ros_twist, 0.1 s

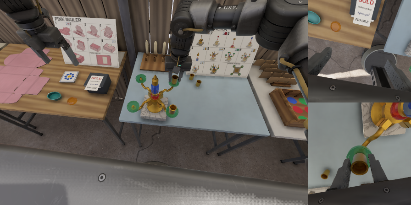R 565 -40 177, 0 0 -100, -11 99 0, 36. L 474 421 314, 0 0 -100, 0 -100 0, 110. Base. Camera 120 9 634, 54 7 -84, 12 -99 0

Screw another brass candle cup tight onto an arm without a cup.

right_twist: {linear: {x: 0.001, y: 0.000, z: 0.000}, angular: {x: 0.04, y: 0.04, z: 0.39}}
right_gripper: {position: 0.043}
left_twist: {linear: {x: 0.000, y: 0.000, z: 0.000}, angular: {x: 0.00, y: 0.00, z: 0.00}}
left_gripper: {position: 0.110}
cmd_vel: {linear: {x: 0.000, y: 0.000}, angular: {z: 0.00}}
